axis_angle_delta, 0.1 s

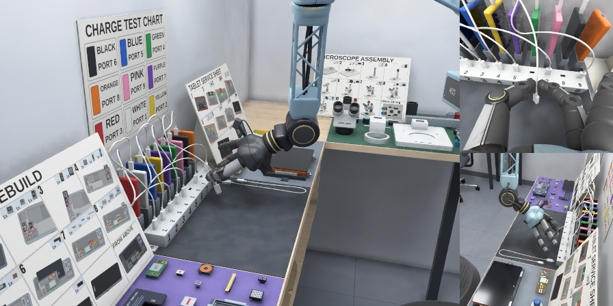R 765 -56 84, 82 -12 -56, -14 -99 1, 0, tips 0 -12 175, 30 123 158, 0 11 177, -30 125 157. Base. Camera 640 1054 574, 7 -93 -36, -100 -8 1

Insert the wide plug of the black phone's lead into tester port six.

position: 0.0 -0.7 -0.8; rotation: 0.04 0.08 1.00 5.5; thumb: 0.0 0.1 0.0; index: 0.0 0.2 -0.1; middle: 0.0 -0.2 -0.1; ring: 0.0 0.0 0.0
